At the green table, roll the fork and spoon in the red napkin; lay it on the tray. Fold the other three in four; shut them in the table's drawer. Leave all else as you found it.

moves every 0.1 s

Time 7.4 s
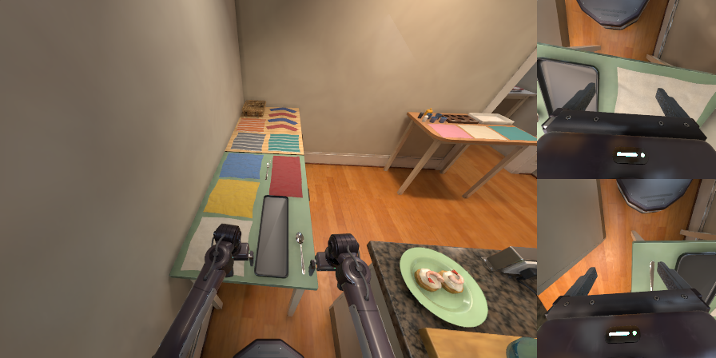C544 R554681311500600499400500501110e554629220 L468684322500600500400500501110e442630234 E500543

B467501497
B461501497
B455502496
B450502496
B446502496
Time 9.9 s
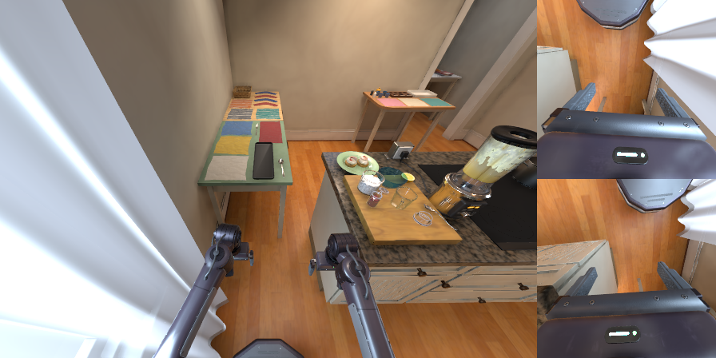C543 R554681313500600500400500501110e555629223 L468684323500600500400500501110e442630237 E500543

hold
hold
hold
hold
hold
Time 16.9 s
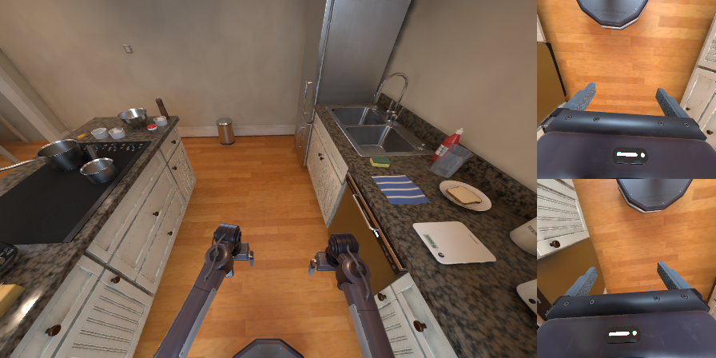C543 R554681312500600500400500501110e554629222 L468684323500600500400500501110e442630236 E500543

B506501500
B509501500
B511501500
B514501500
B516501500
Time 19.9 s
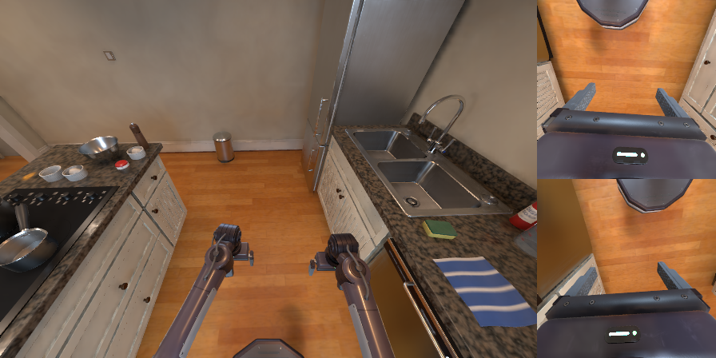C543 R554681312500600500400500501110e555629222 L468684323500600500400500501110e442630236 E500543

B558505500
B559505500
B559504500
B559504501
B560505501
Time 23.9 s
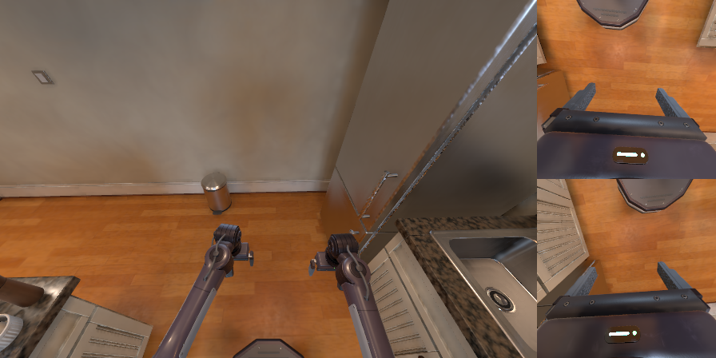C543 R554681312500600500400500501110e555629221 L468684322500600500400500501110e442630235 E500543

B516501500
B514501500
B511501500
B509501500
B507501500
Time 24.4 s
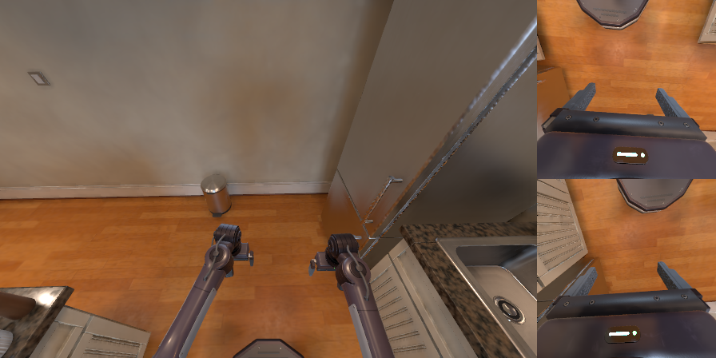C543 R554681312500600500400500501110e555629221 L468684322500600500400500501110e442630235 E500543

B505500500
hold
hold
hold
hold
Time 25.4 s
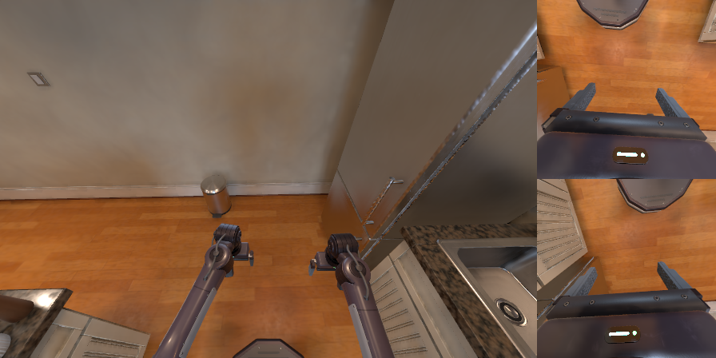C543 R554681313500600500400500501110e555629222 L468684323500600500400500501110e442630236 E500543

B518502505
B525503506
B531503507
B537504509
B542504510
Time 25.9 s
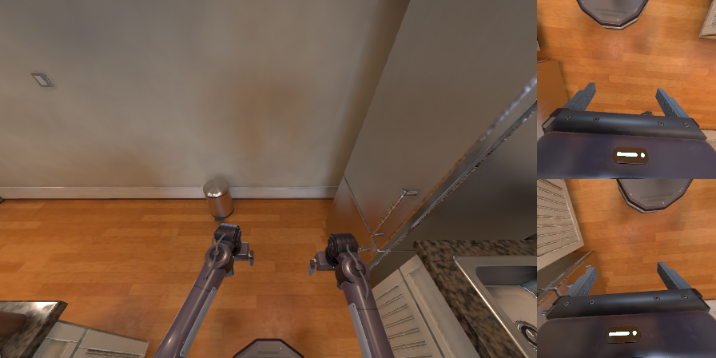C543 R554681313500600500400500501110e554629223 L468684323500600500400500501110e442630237 E500543

B545505511
B549505512
B552505513
B554506513
B554506513
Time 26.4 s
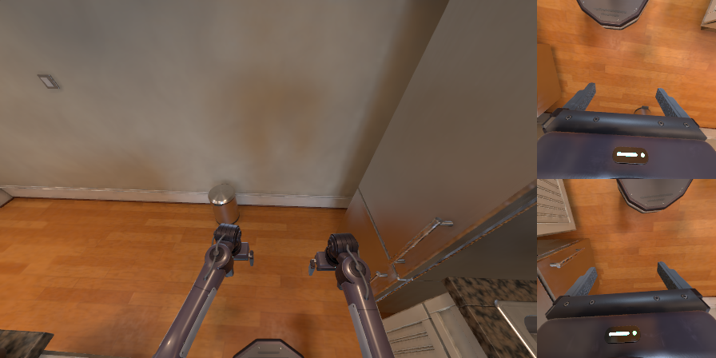C543 R554681313500600500400500501110e554629222 L468684323500600500400500501110e442630236 E500543

B554506514
B554506514
B553505513
B550505512
B547505511
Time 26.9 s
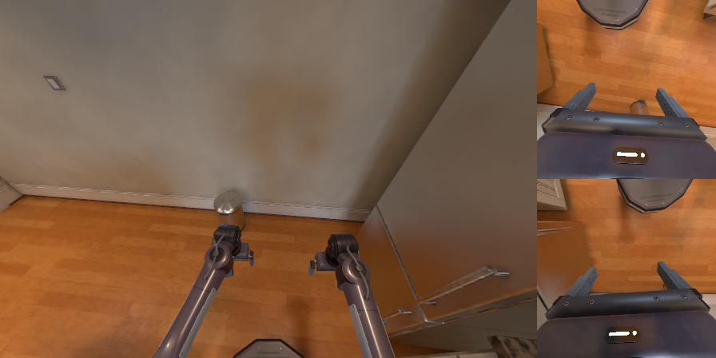C543 R554681312500600500400500501110e555629221 L468684322500600500400500501110e442630235 E500543

B543505511
B538504510
B533503508
B527502506
B521502505
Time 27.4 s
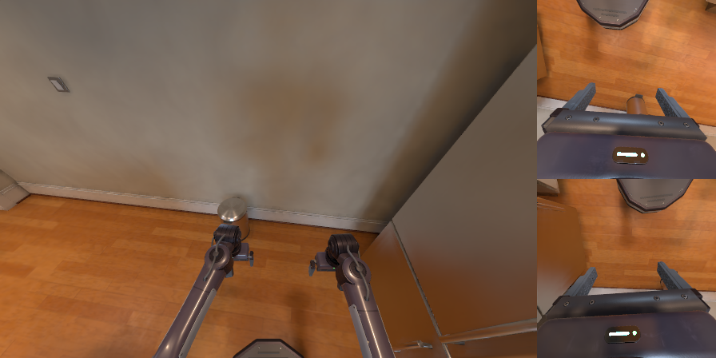C543 R554681312500600500400500501110e555629220 L468684322500600500400500501110e442630235 E500543

B514502504
B507501502
B503500502
B504500505
B508500510
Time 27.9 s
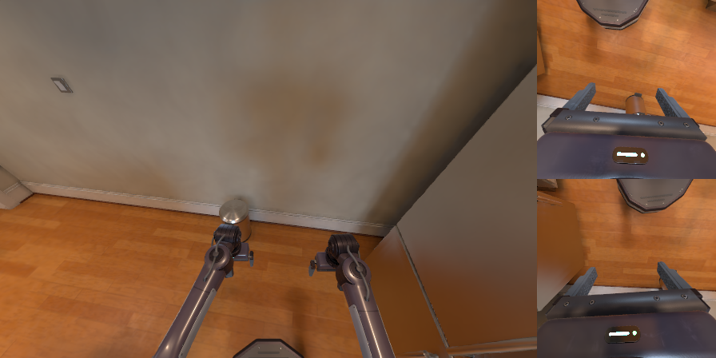C543 R554681312500600500400500501110e555629222 L468684323500600500400500501110e442630236 E500543

B513500516
B518500522
B523500528
B527500533
B530500537
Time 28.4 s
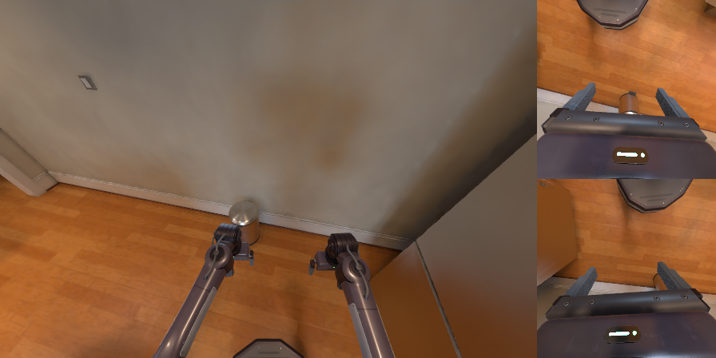C543 R554681313500600500400500501110e554629222 L468684323500600500400500501110e442630236 E500543

B534501542
B537501547
B541501551
B544502554
B547502558
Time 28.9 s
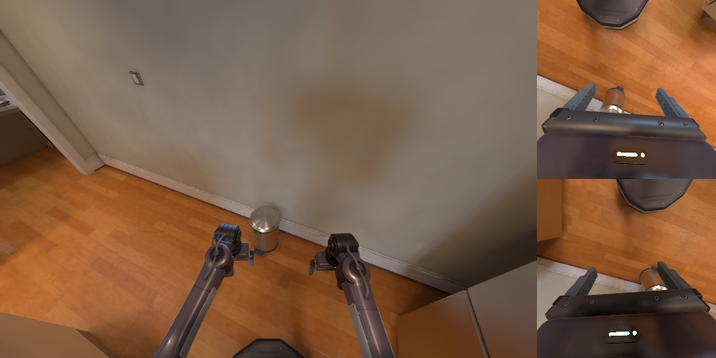C543 R553681313500600500400500501110e554629222 L467684323500600500400500501110e442630237 E500543

B548502561
B551502564
B553503566
B555503568
B556503569
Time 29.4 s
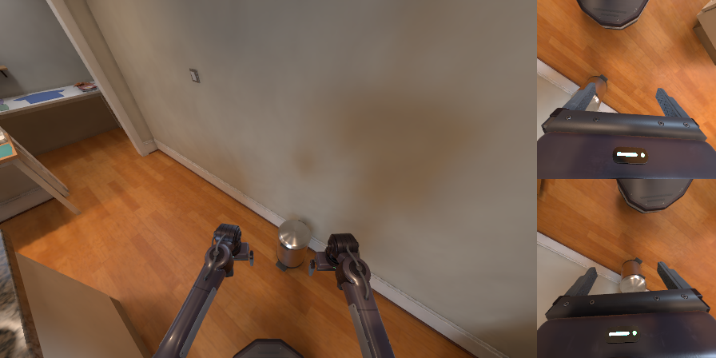C543 R553681313500600500400500501110e554629222 L467684323500600500400500501110e442630236 E500543

B557502571
B557503572
B557503571
B557503571
B556503571
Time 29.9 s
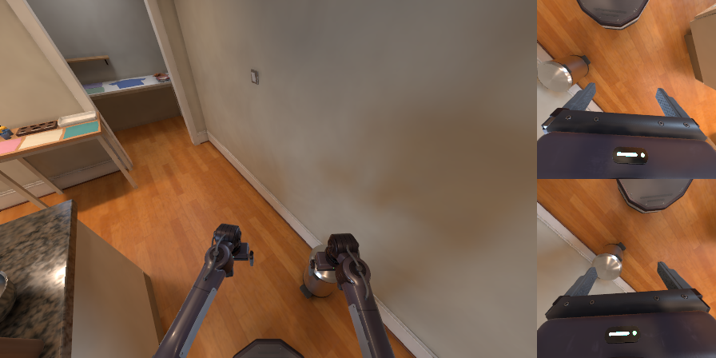C543 R553681312500600500400500501110e554629226 L467684323500600500400500501110e441630237 E500543

B555503570
B554502568
B553502565
B551502563
B549502561
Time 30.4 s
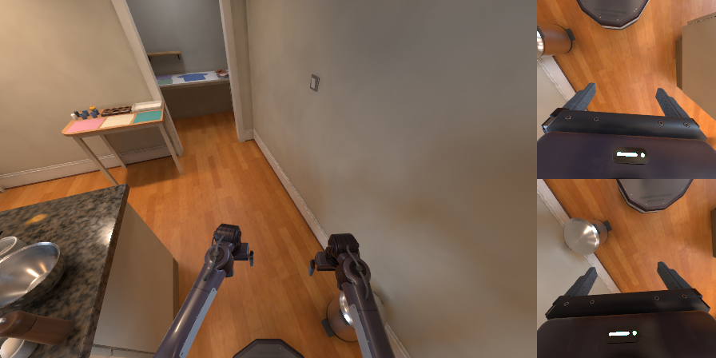C543 R554681312500600500400500501110e554629221 L467684322500600500400500501110e442630235 E500543

B546502557
B543502554
B539501550
B536501546
B533501541
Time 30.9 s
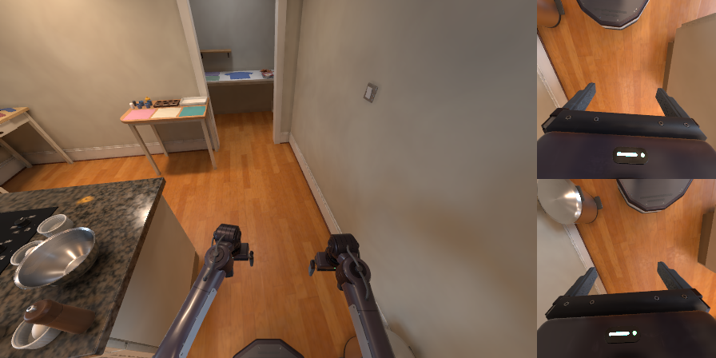C543 R554681312500600500400500501110e555629221 L468684322500600500400500501110e442630235 E500543

B529500536
B525500531
B521500526
B517500521
B513500516
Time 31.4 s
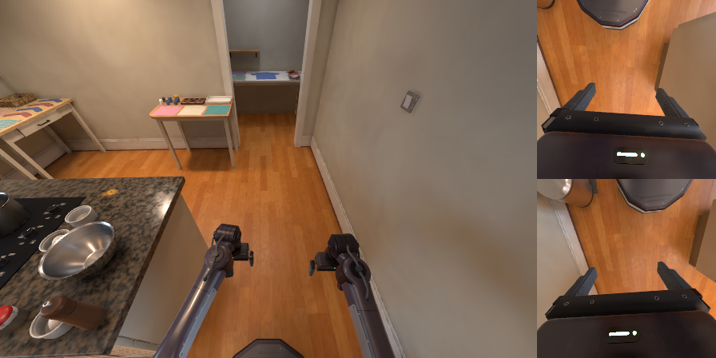C543 R554681312500600500400500501110e555629221 L468684322500600500400500501110e442630235 E500543

B508500510
B503500504
B502500501
B504500500
B507500500
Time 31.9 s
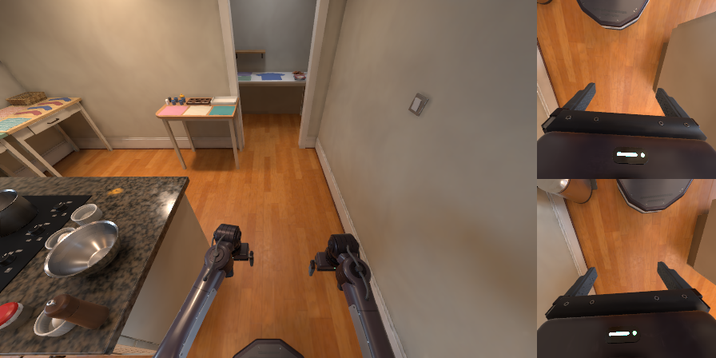C543 R554681312500600500400500501110e555629222 L468684323500600500400500501110e442630236 E500543

B511500500
B514500500
B517499500
B520499500
B523500500
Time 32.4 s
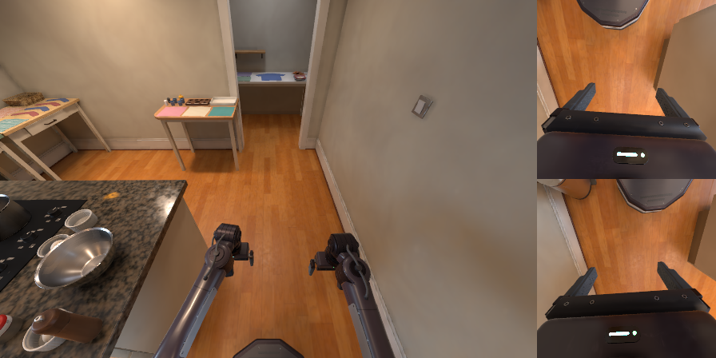C543 R554681313500600500400500501110e555629222 L468684323500600500400500501110e442630236 E500543

B526500500
B529500500
B532500500
B534500500
B536499500
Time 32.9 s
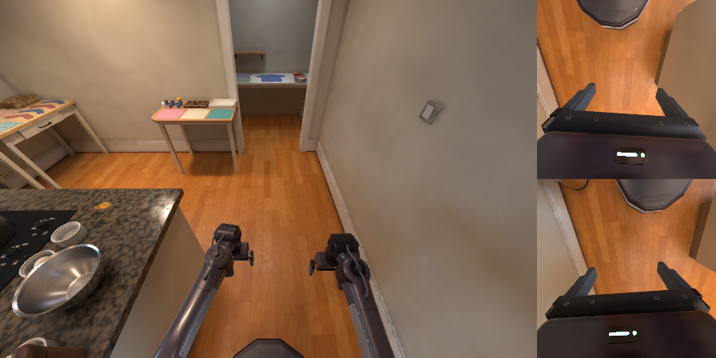C543 R554681313500600500400500501110e555629222 L468684323500600500400500501110e442630236 E500543

B539499500
B542500501
B544500501
B546499500
B548499500
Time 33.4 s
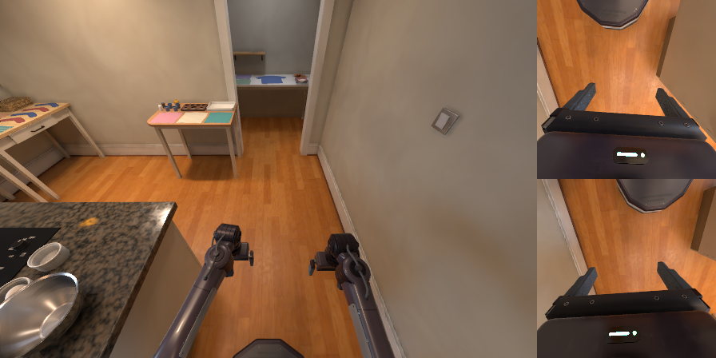C543 R554681313500600500400500501110e555629222 L468684323500600500400500501110e442630236 E500543

B550500500
B552500500
B553499500
B554499500
B555500500
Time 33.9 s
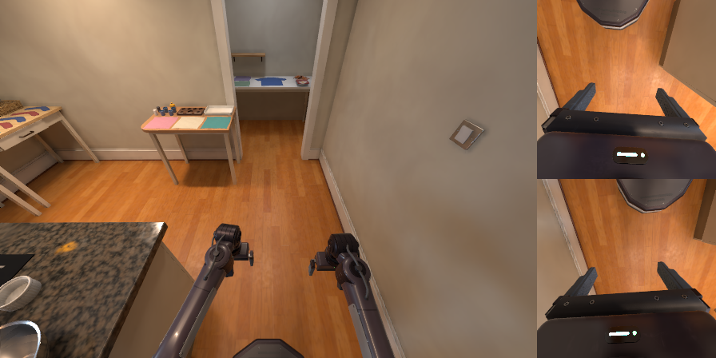C543 R554681312500600500400500501110e555629222 L468684323500600500400500501110e442630236 E500543

B557500500
B558499500
B558499501
B558500501
B559500500
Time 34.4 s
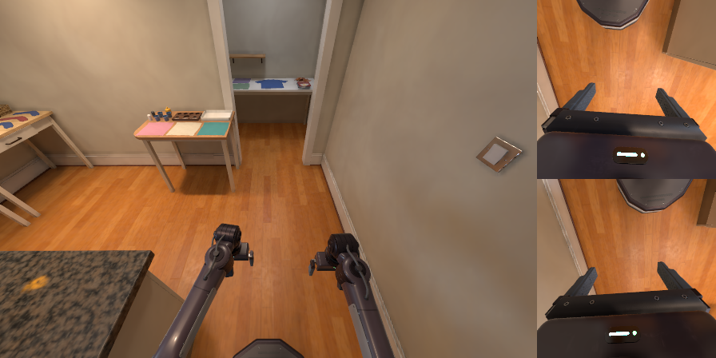C543 R554681312500600500400500501110e554629222 L468684323500600500400500501110e442630236 E500543

B559499500
B559499500
B559499500
B559499500
B558500500
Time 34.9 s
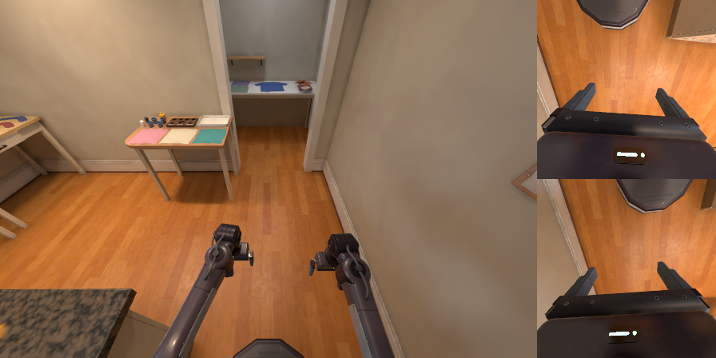C543 R554681312500600500400500501110e555629222 L468684323500600500400500501110e442630236 E500543

B557500500
B556499500
B555499501
B554500501
B553500500
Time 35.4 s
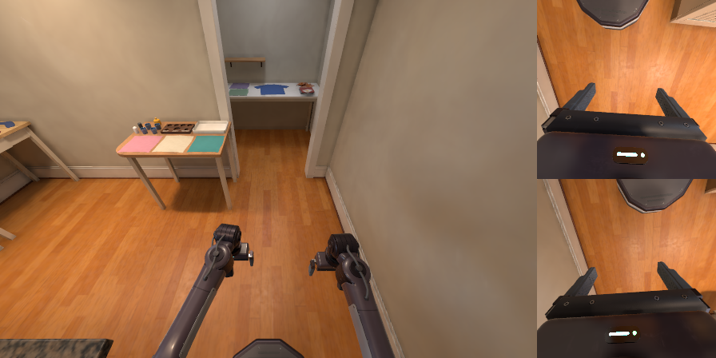C543 R554681312500600500400500501110e554629225 L468684323500600500400500501110e442630239 E500543

B551499500
B549499500
B547500500
B545500500
B544499500
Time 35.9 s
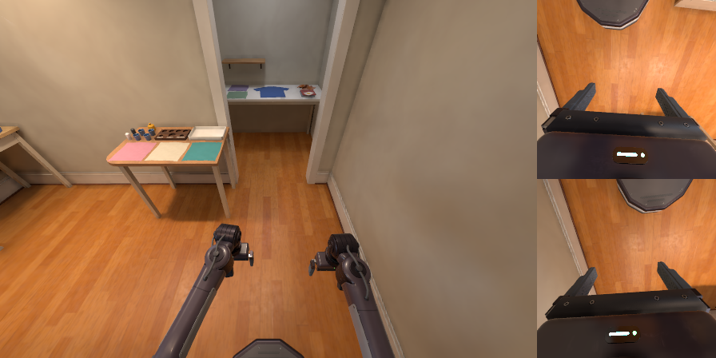C543 R554681312500600500400500501110e554629221 L468684322500600500400500501110e442630235 E500543

B541499500
B539500500
B536500500
B533500500
B530500501
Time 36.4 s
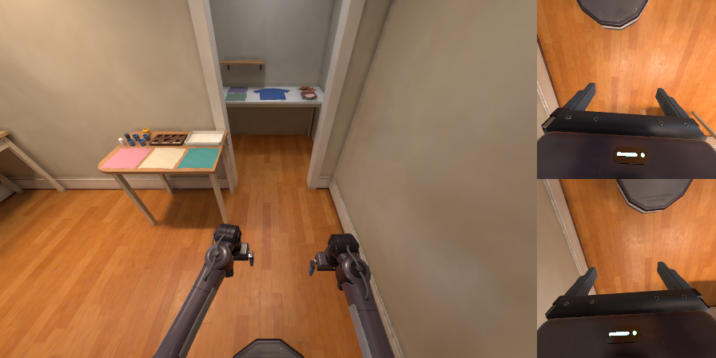C543 R554681312500600500400500501110e555629221 L468684322500600500400500501110e442630235 E500543

B528500501
B525499500
B522499499
B519500500
B516500500
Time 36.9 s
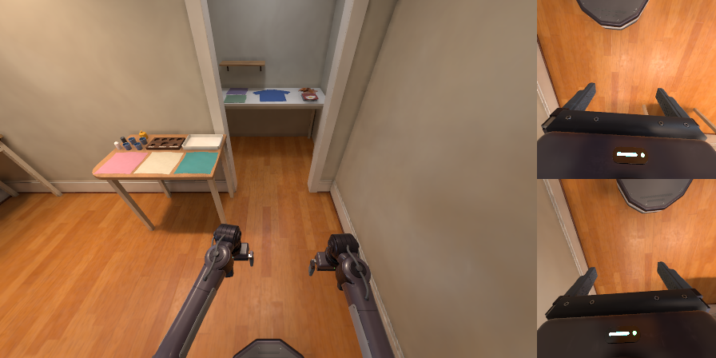C543 R554681312500600500400500501110e554629221 L467684322500600500400500501110e442630235 E500543

B513500500
B510500500
B506500500
B503500500
hold
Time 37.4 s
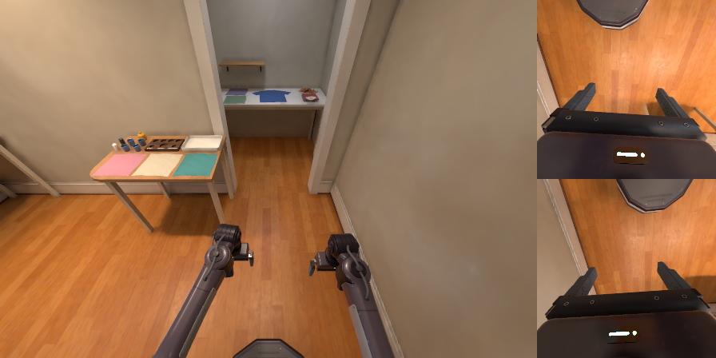C543 R554681312500600500400500501110e555629221 L468684322500600500400500501110e442630235 E500543

hold
hold
hold
hold
B501500502
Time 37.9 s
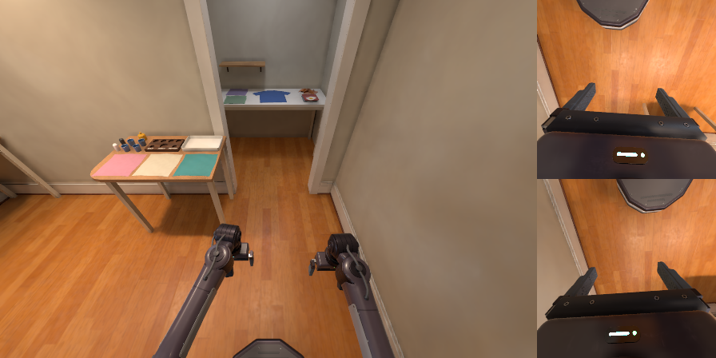C543 R554681312500600500400500501110e555629222 L468684323500600500400500501110e442630236 E500543

B505500506
B509500512
B514501518
B519502525
L499500500 B523502531
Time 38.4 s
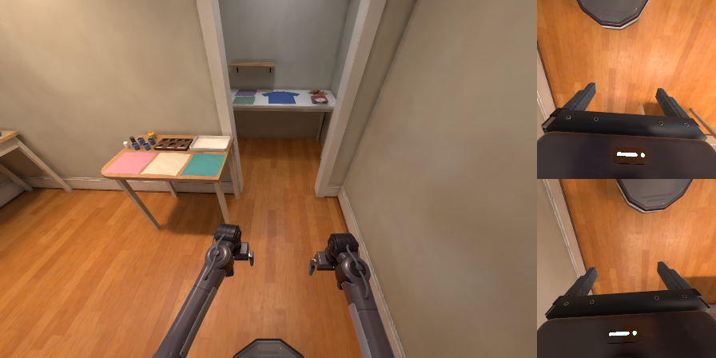C543 R554681313500600500400500501110e554629223 L467684323500600500400500501110e442630237 E500543

B527502536
B531502541
B534502546
B537503551
B541504555
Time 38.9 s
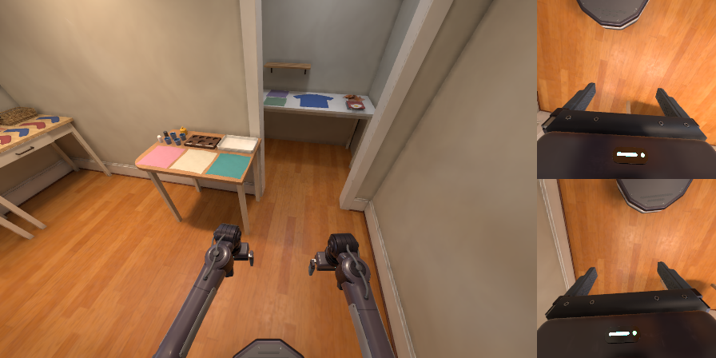C543 R553681313500600500400500501110e554629222 L467684323500600500400500501110e442630236 E500543

B544505559
B547505563
B550505567
B552505570
B553506572
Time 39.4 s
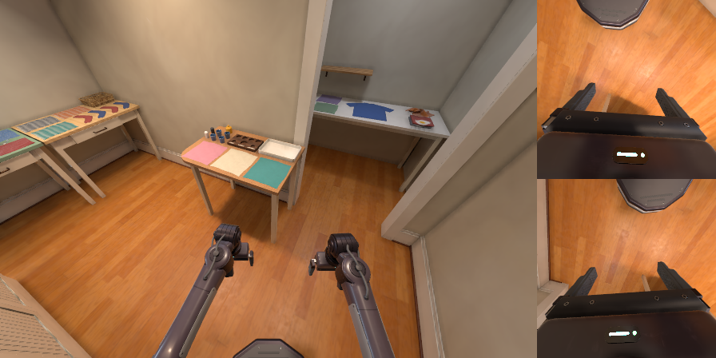C543 R554681313500600500400500501110e554629222 L467684323500600500400500501110e442630236 E500543

B555506574
B556506576
B557507577
B558507578
B558506578
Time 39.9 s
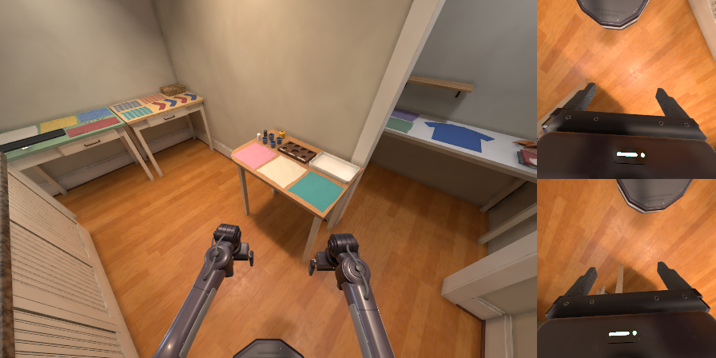C543 R553681312500600500400500501110e554629222 L467684323500600500400500501110e442630236 E500543

B557506578
B556507577
B555507575
B555506573
B553505572
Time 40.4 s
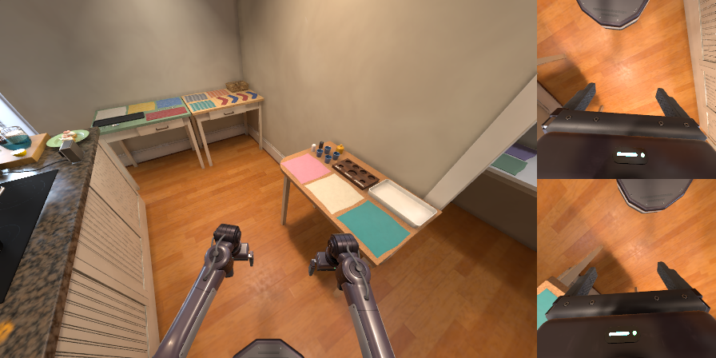C543 R554681312500600500400500501110e554629222 L467684322500600500400500501110e442630236 E500543

B551505569
B549505566
B546505562
B543504558
B540504555
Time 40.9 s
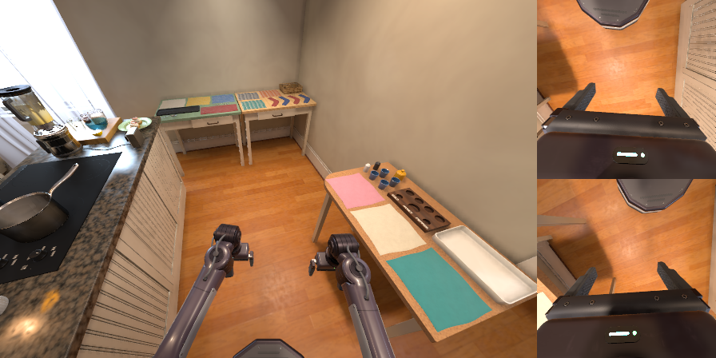C543 R554681312500600500400500501110e554629221 L468684322500600500400500501110e442630235 E500543

B537503550
B533503545
B529502539
B525502534
B522501529
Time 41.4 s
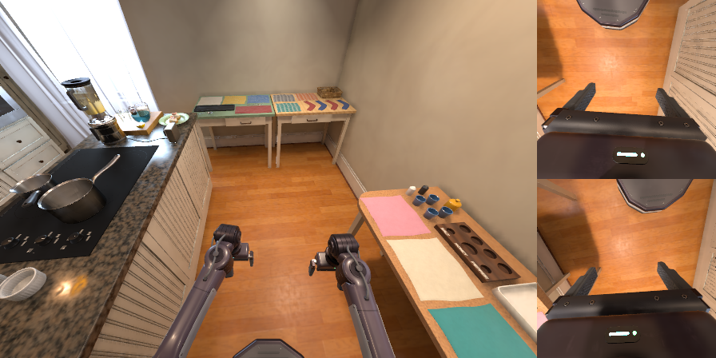C543 R554681312500600500400500501110e555629221 L468684322500600500400500501110e442630235 E500543

B517501523
B512501517
B508500510
B504500504
B502500501
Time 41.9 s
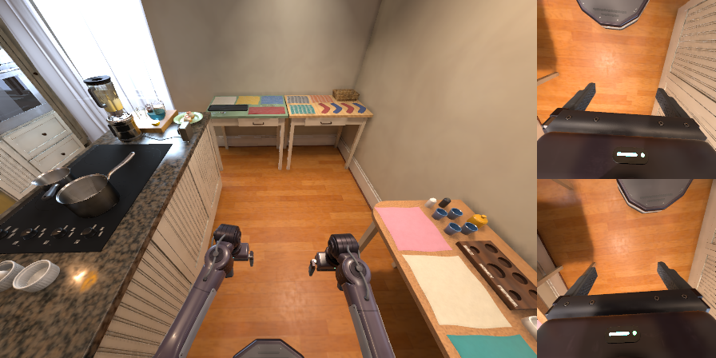C543 R554681312500600500400500501110e555629221 L468684322500600500400500501110e442630235 E500543

B503500500
B506500500
B509500500
B512500500
B515500500
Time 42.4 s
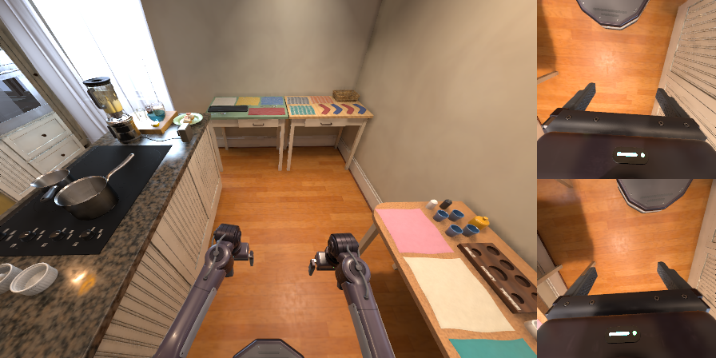C543 R554681313500600500400500501110e555629222 L468684323500600500400500501110e442630236 E500543

B517500500
B520501500
B522501500
B525500500
B527500500
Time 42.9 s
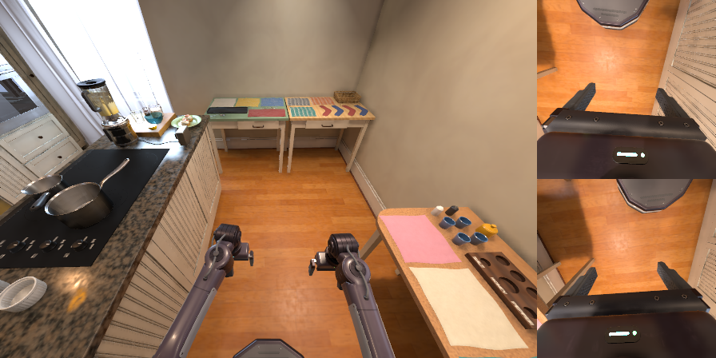C543 R554681313500600500400500501110e555629222 L468684323500600500400500501110e442630236 E500543

B530501500
B532501500
B534500500
B536500500
B539501500
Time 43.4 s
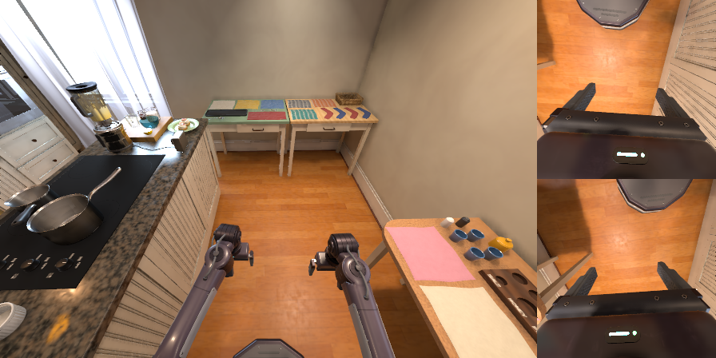C543 R554681313500600500400500501110e555629222 L468684323500600500400500501110e442630236 E500543

B541501500
B543501500
B545501500
B546501499
B548500499
